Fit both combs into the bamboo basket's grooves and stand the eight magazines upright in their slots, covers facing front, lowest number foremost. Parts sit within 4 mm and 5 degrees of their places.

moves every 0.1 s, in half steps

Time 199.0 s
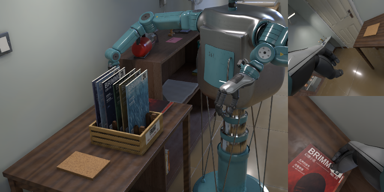C524 R454688691552581474427558536012t515534624i521560626m504561626e503597725 L563629503485599491585517549025t515473624i522433625m504433625e663593515

R502522513500502497500
R500512506
hold
hold
hold
R500510497500498500500t500495500i500505500m500505500
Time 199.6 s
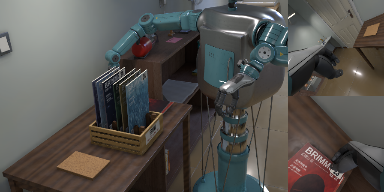C524 R454691692552581473428559537012t515534624i521560626m504561626e503598725 L563629503485599491585517549025t515473624i522433625m504433625e663593515

R498522493t500493500i500506500m500506500
R498536490500498500500
R501542490500496500500
R502536494
R505524494
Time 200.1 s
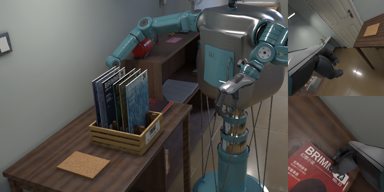C524 R454699691553581475427559535024t515527624i521566626m504567626e501603720 L562629503485599491585517549025t515473624i522433625m504433625e663593515

R512512492
R521504491
R518500492
R514500493
hold
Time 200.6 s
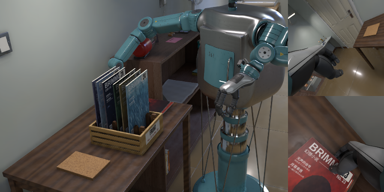C524 R458701688553581475427559535025t515527624i521566626m504567626e501603721 L563629503485599491585517549025t515473624i522433625m504433625e663593515

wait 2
Rt500506500i500494500m500494500
hold
Ri500494500m500494500
Rt500505500i500501500m500494500
Rt501503499i500496499m500498499
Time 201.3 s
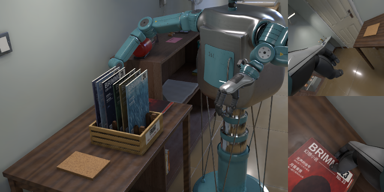C524 R458701689553581475427559535015t515532625i521563626m504561626e502603721 L562629503485599491585517549025t515473624i522433625m504433625e663593515

Rt501509497i500491497m500497498
Rt502515495i500486496m501495497
Rt502516494i499486495m501494497
Ri499486495m501494497
hold
Rm500494497
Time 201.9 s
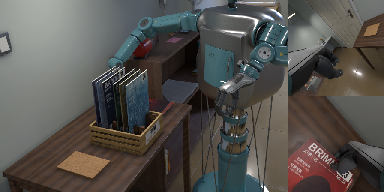C524 R459701688554580474428559535009t515536623i521561626m505560625e501603721 L562629503485599491585517549025t515473624i522433625m504433625e663593515

R500500500t501513496
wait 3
R499500502
R496500502
R496498502
R493494502
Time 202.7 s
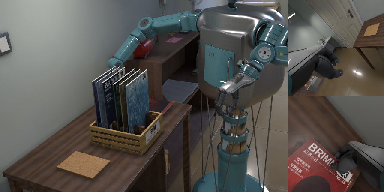C524 R458700689554580474428560535009t515536623i521561625m504559625e501603721 L563629503485599491585517549025t515473624i522433625m504433625e663593515

R492488503
R493480505
R496468502
R498452499e506472521
R508438497e512462529
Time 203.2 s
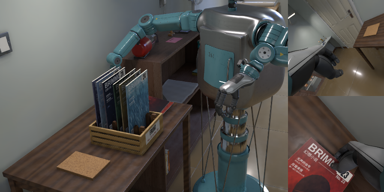C524 R457692689553581474427559535006t515537623i521557624m504558624e502599724 L562629503485599491585517549025t515473624i522433625m504433625e663593515

R517424493
R523414488500500503500
R532406485
R541402480502500501500
R549404477502500501500t502511496i500492497m500496499
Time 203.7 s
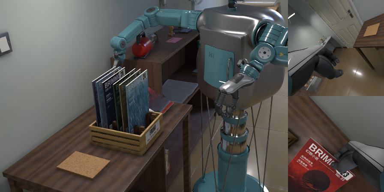C524 R466667685551582475426557536001t515540622i521555624m504556623e510591735 L562629503485599491585517549025t515473624i522433625m504433625e663593515

R555408473503500503500
R560412470503500503500
R564418468502500504500m500496499
R564426468502500504500t501511496
R561432469503500503500i499492498
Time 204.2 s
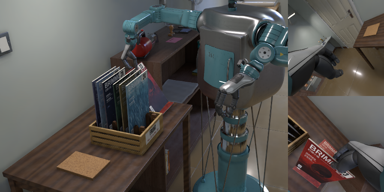C524 R482646677547585476423553537000t515540622i521554624m504555624e516588742 L563629503485599491585517549025t515473624i522433625m504433625e663593515

R557434470505500504500
R552436471505498507500
R547438470505498510500t501513496i499492497m500496499
R543442468506500511500e483470480
R540444466510500513500t501515495e475460471
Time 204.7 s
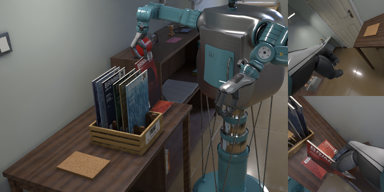C524 R495629669538591481419543540000t515539623i521554624m504554624e515584740 L562629503485599491585517549025t515473624i522433625m504433625e663593515

R540448460510500516500
R540452453511500518500t501515494i500491496m501495498
R543454447513500519500
R547456443513500519500e464424411
R548460441513500519500e477408404
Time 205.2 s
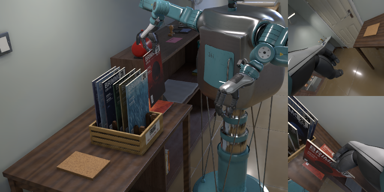C524 R506617656521597492413522543000t515539623i521554624m505555624e505568723 L562629503485599491585517549025t515473624i522433625m504433625e663593515

R547462443513500519500e497396397
R544464446511500518500e517394401
R539468452510500516500e533402410
R532474459510500513500e540418426
R525478468508500509500e537440442
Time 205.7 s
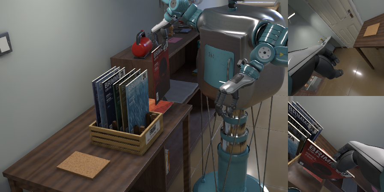C524 R516609644505600503411504545000t515540623i521554624m505555625e510542697 L563629503485599491585517549025t515473624i522433625m504433625e663593515

R517484477505500507500e526466461
R512490486502500504500
R507494492
hold
R501498498500498500500
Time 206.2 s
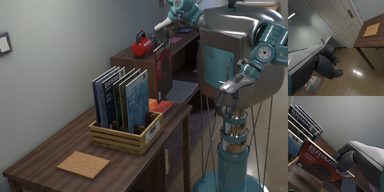C524 R518607641503600504411501545000t515540623i521554624m505555625e514537691 L562629503485599491585517549025t515473624i522433625m504433625e663594515

hold
hold
hold
hold
R498498499
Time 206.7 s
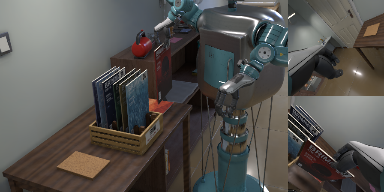C524 R518607641503600504410500544000t515540623i521554624m505555625e514537691 L562629503485599491585517549025t515473624i522433625m504433625e663594515

R497498495502502501500
R495500490
R490500484500502500500
R484498473501502498500
R477496459501502498500e502496464
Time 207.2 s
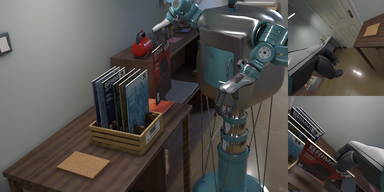C524 R515607636503600506411500546000t515540623i521554624m505555625e513537687 L562629503485599491585517549025t515473624i522433625m504433625e663594515

R472496447501502498500e514486456
R467498434500504500500e513492445
R460500424e504506434
R454500415500502500500e498516429
R454500410e499522425
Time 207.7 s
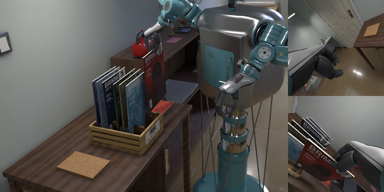C524 R505607616504600507413500549000t515540623i521554624m505555625e514537672 L562629503485599491585517549025t515473624i522433625m504433625e663593515

R455500408t502514495i499492497m500494497e503526423
R455500408e507528424
R458500417
R462500428
R470500443
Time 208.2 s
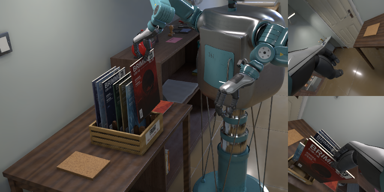C524 R494607594504600507413500548000t516540623i521555625m505555625e516545652 L562629503485599491585517549025t515473624i522433625m504433625e663593515

R480500456
R486500470e498524475
R492498482e492522485
R494498492e491516495
R498500496e494510498
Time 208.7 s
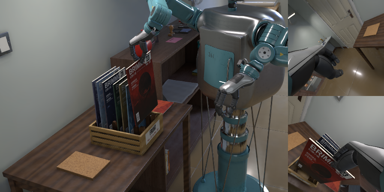C524 R491607588504600506412500548000t516540623i521555625m505555625e516551646 L562629503485599491585517549025t515473624i522433625m504433625e663593515

Re497506497
R500498500
hold
hold
hold
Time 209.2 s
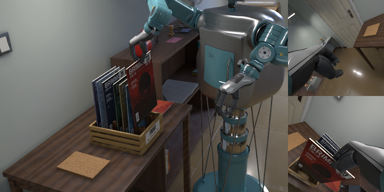C524 R491607588503600506412500548000t516540623i521555625m505555625e515552646 L562629503485599491585517549025t515473624i522433625m504433625e663594515

R500502500
R498504499500498500500
R497506497500496500500
R497508497502494501500
R497510497502494501500
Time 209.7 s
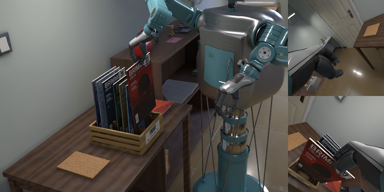C524 R490609588503600507411499545000t516540623i521555625m505555625e515553646 L562629503485599491585517549025t515473624i522433625m504433625e663594515

R498510496500496500500
R498510499
R498510499500498500500
R498510499
R500510500
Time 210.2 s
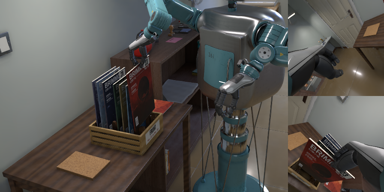C524 R490612587503600507410499544000t516540623i521555625m505555625e514554645 L562629503485599491585517549025t515473624i522433625m504433625e663594515

R500510500
R500510500
R500508497
R498506496
R497504492
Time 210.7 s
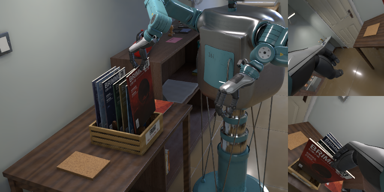C524 R490614587503600507410499544000t516540623i521555625m505555625e514555645 L562629503485599491585517549025t515473624i522433625m504433625e663594515

R495504490
R495504490e495516493
R497504492e492520493
R497504492e494518495
R497504492e495516496
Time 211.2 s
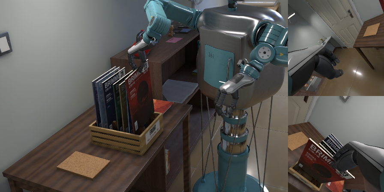C524 R488616584503600507410500544000t516540623i521555625m505555625e513559643 L562629503485599491585517549025t515473624i522433625m504433625e663593515

R498506496t500513495m500493497e495514493
R498510499e494514498
R500510500e492514503
R500508500e492516501
R501508498e494514500
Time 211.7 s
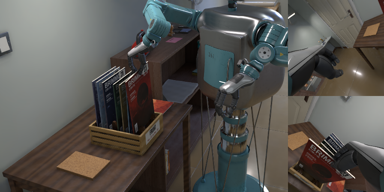C524 R488618584503600507410500544000t515540623i521554625m504554625e511564642 L562629503485599491585517549025t515473624i522433625m504433625e663593515

R500506497e496512499
hold
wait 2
R500498500
hold
R503502503500498506500t500510496i500494498m500495497
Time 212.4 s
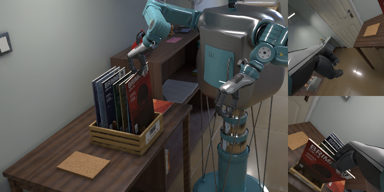C524 R488619584503600507410499544000t515540623i521554625m504554625e510565642 L562629503485599492585517549025t515473624i522433625m504433625e663593515

R507508504502496513500t500508497i500495498
R512516505504492520500t500507498i500495499m500496498e498506499
R513520506506490526500t499506498i499496499m500497498e495518496
R513524506506490526500e494526495
R512524505506492524500t499506498i499497499m500497499e494530495
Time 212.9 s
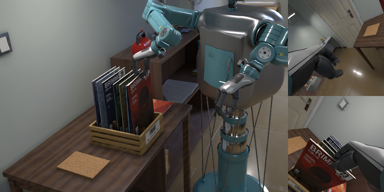C524 R490624585483598510409481537000t515539624i521555625m504554624e510568641 L562629503485599491585517549025t515473624i522433625m504433625e663593515

R507520504503496515500t500505498e494528495
R504516501502498507500e495522496
hold
R500502500500500500500i500496499
hold
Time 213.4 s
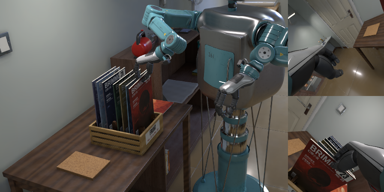C524 R491627586476596511410474534001t515539623i521555626m504554625e509573640 L562629503485599491585517549025t515473624i522433625m504433625e663593515

hold
R502498504499500502500t499504499i500497499m500498499
R505498510496500502500t499503500i500498499m500499500e496488510
R508498515495498503500t499502500e497480513
R510496519493498505500t500502500e496476517
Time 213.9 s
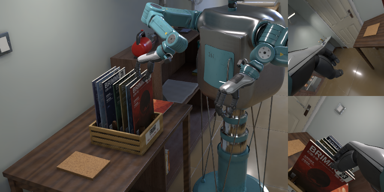C524 R492627588474596508410473534002t514537624i521555625m504554625e508571642 L563629503485599492585517549025t515473624i522433625m504433625e663593515

R508498518495498503500t500502499i500499499m500500499e497478516
R506498511496498502500i500499500e499482510
Rt500502499e500494503
hold
Rt500501500m500500501
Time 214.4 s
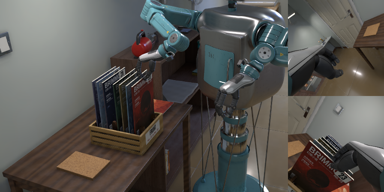C524 R493627590473596505410473534003t514537624i521555626m504555625e508567645 L563629503485599491585517549025t515473624i522433625m504433625e663594515

hold
Rt501503499
Rt501508498i499495498m501498499
Rt502513496i499491497m501496498
R500500500500498500500t502514495i499490496m501495498e502494501
R500500500500496500500t502514495i499489496m500495498e503484505
R499500502500490500500e501480511
R499500502500486500500e501480511
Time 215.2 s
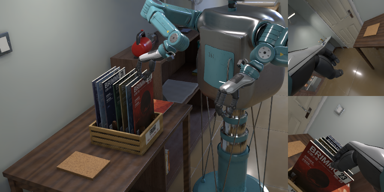C524 R493627590473596504409473531000t515540624i521555626m504554625e508565645 L563629503485599491585517549025t515473624i522433625m504433625e663593515

R499500502500490500500
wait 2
Rt501510497i500492497m500497499
Rt500504499i500497499m500499500
Rt500499500i500501500m500501500
Rt500499500i500501500m500502500
Rt500498500i500502500m500502500
hold
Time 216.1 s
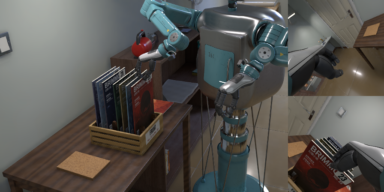C524 R493627590473596503408473527004t515537624i521557626m504555625e508563646 L563629503485599491585517549025t515473624i522433625m504433625e663593515

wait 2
Rm500502500
R500498500
R500494500
R500484500t500499500
R500478500i500500499
R500478500
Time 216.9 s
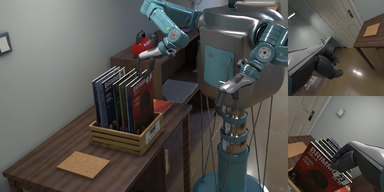C524 R493624590472596503408473527006t515536624i521558626m504557625e508562647 L563629503485599491585517549025t515473624i522433625m504433625e663593515

R500480500
R500488500
hold
hold
R500492500t500497500i500503500m500504500
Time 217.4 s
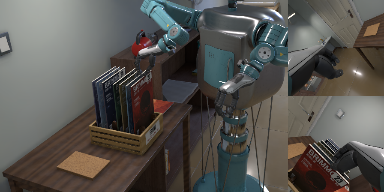C524 R493621590473596503408473527007t515536624i521558625m504558625e508561648 L563629503485599491585517549025t515473624i522433625m504433625e663593515

R500482503498500499500t500491500i500509500m500509500
R500470516498500496500
R497462534499502492500e499460541
R493464563498504487500e494450569
R491474590496504483500e489448596
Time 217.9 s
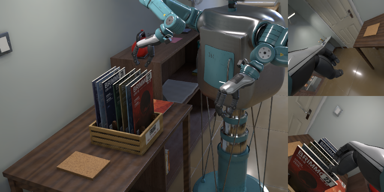C524 R492613600480598501406480529024t515527624i521567625m504566625e508553657 L563629503485599492585517549025t515473624i522433625m504433625e663594515

R488486611496504480500e483460618
R488496624494506479500e480482633
R485508624494506479500
R482520619496506480500
R477540607496506480500
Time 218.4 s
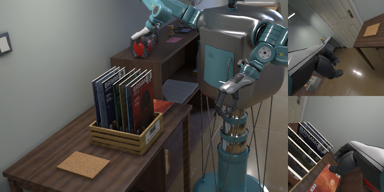C524 R489615631498600496406499534024t515527624i521567625m504566625e502551692 L562629503485599492585517549025t515473624i522433625m504433625e663593515

R472560594494506479500
R467582585494506479500
R462594578494506479500
R460600574493504481500
R460600574493504481500
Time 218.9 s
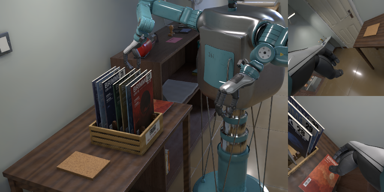C524 R480638653517598489409520537024t515527624i521567625m504566625e502570718 L562629503485599492585517549025t515473624i522433625m504433625e663593515

R461600572494506482500
R461600572493506483500
R460600574492506482500
R460600574492506482500
R463596571493504483500
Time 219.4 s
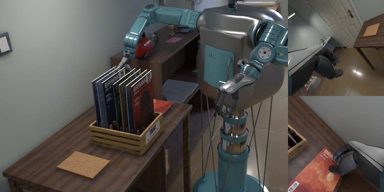C524 R470665673533593482416538540024t515527624i521567625m504566625e507585732 L563629503485599492585517549025t515473624i522433625m504433625e663593515

R465588565493504483500e510536513
R469578558495504485500e505532507
R474568549495504488500
R478558541495504490500
R480552538497504492500
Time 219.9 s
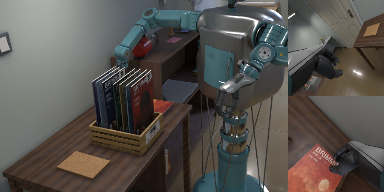C524 R463684687544587476423550540024t515527624i521567625m504566625e507593733 L563629503485599491585517549025t515473624i522433625m504433625e663594515

R483544532498502493500
R485538527498502493500
R489526519498502496500
R494516513
R498508506498500499500
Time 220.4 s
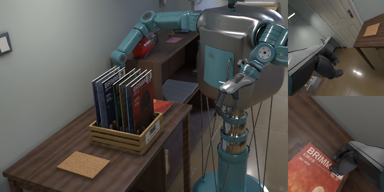C524 R460692692547584474426554541024t515527624i521567625m504566625e506596730 L563629503485599491585517549025t515473624i522433625m504433625e663594515

hold
hold
hold
R500510497t500499500m500501500
R500522494
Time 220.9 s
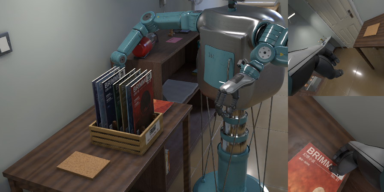C524 R460693692548584473427555540025t515527624i521567625m504567625e505597729 L563629503485599491585517549025t515473624i522433625m504433625e663594515

R500536494500498500500
R500542494
R502536494
R505524497
R512512495
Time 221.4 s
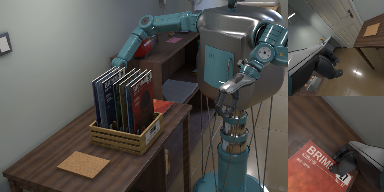C524 R460701691548584474426554540025t515526624i521567625m504566625e503601725 L563629503485599491585517549025t515473624i522433625m504433625e663594515

R519504490
R520504489
R517504493i501501500
Ri501501501
Rm501502501
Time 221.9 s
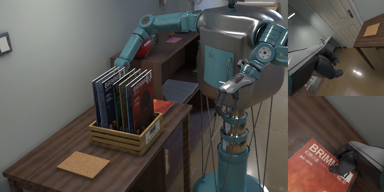C524 R463701689547584474426554540025t515526624i521566625m504566625e504600726 L563629503485599491585517549025t515473624i522433625m504433625e663594515

Ri500501501
hold
Rt500502500i500501500m500498500
R504502498t500504500i499500500m500495500
R504500498
Rt500504500m500495500
Rt500503500m500500499
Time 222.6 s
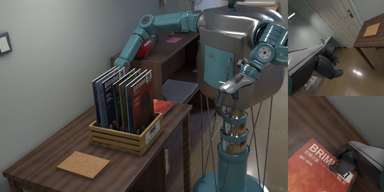C524 R464701689548584474426554540019t515530624i521566625m505563626e504600726 L563629503485599491585517549025t515473624i522433625m504433625e663594515

Rt500503500i501500500
Rt500503500
Rt500503500m500501500
Rt500501500i500499500
Rt501507498i499494499m500497499
Rt501513495i499490497m500494498
Rt502516494i499488496m500493497
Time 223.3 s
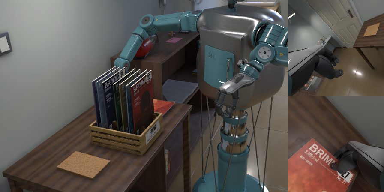C524 R464701689548584474426555540012t515536623i521564625m504563625e504600726 L562629503485599491585517549025t515473624i522433625m504433625e663594515

hold
Ri500489497m500493498
Rt501512496
hold
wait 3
R499500502
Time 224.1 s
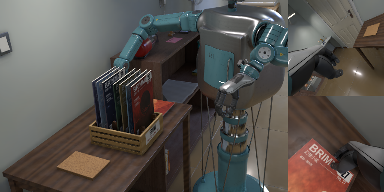C524 R464701689549583473427555540010t515538623i521563625m504562625e504601726 L562629503485599491585517549025t515473624i522433625m504433625e663594515

R496500502
R493498505
R492494503
R490486505
R493478505
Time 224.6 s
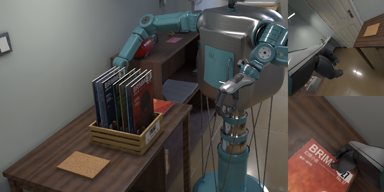C524 R463700689549583473427555540009t515538623i521562625m504561625e504600726 L563629503485599491585517549025t515473624i522433625m504433625e663594515

R496464502e507480514
R500450500e511476520
R505436497i499490497m500494497e518474528
R514426493502500501500e524472534
R520414489e527472533
